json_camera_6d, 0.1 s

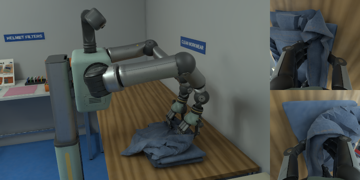R 274 253 1298, -26 93 25, -93 -18 -31, 29, tips 0 -21 145, 23 26 146, 0 26 145, -23 24 146. L 230 207 1457, -26 93 26, 95 19 26, 26, tips 0 22 146, 23 -20 147, 0 -21 147, -23 -21 147. Base. Camera 1558, -5 -95 -32
{"right": {"position": [0.274, 0.253, 1.298], "rotation": [0.241, 0.311, -0.920, -0.934, -0.183, -0.307], "gripper": 0.029, "thumb": [0.000, -0.021, 0.145], "index": [0.023, 0.026, 0.146], "middle": [0.000, 0.026, 0.145], "ring": [-0.023, 0.024, 0.146]}, "left": {"position": [0.230, 0.207, 1.457], "rotation": [-0.189, -0.312, 0.931, 0.948, 0.189, 0.255], "gripper": 0.026, "thumb": [0.000, 0.022, 0.146], "index": [0.023, -0.020, 0.147], "middle": [0.000, -0.021, 0.147], "ring": [-0.023, -0.021, 0.147]}, "base": [0.000, 0.000, 0.000]}

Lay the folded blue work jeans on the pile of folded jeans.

{"right": {"position": [0.279, 0.254, 1.299], "rotation": [0.250, 0.308, -0.918, -0.948, -0.116, -0.297], "gripper": 0.036, "thumb": [0.000, -0.024, 0.144], "index": [0.023, 0.031, 0.146], "middle": [0.000, 0.029, 0.145], "ring": [-0.023, 0.024, 0.147]}, "left": {"position": [0.235, 0.207, 1.459], "rotation": [-0.189, -0.306, 0.933, 0.962, 0.133, 0.238], "gripper": 0.031, "thumb": [0.000, 0.025, 0.145], "index": [0.023, -0.023, 0.147], "middle": [0.000, -0.022, 0.146], "ring": [-0.023, -0.023, 0.147]}, "base": [0.000, 0.000, 0.000]}
